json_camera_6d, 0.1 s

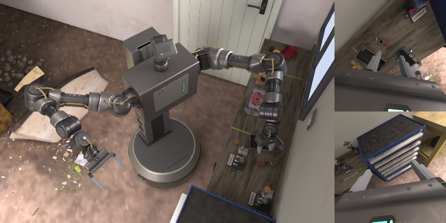R -234 284 1289, 66 75 11, -69 65 -33, 110. L 489 189 1493, 8 65 75, -96 24 -11, 49. Base. Camera 1560, -4 -54 -84
{"right": {"position": [-0.234, 0.284, 1.289], "rotation": [0.318, -0.136, -0.938, -0.685, 0.651, -0.327], "gripper": 0.110}, "left": {"position": [0.489, 0.189, 1.493], "rotation": [0.252, 0.718, -0.649, -0.965, 0.239, -0.110], "gripper": 0.049}, "base": [0.000, 0.000, 0.000]}

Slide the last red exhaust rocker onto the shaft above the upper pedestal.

{"right": {"position": [-0.234, 0.284, 1.289], "rotation": [0.318, -0.136, -0.938, -0.685, 0.651, -0.327], "gripper": 0.110}, "left": {"position": [0.496, 0.193, 1.498], "rotation": [0.405, 0.661, -0.632, -0.909, 0.369, -0.196], "gripper": 0.049}, "base": [0.000, 0.000, 0.000]}
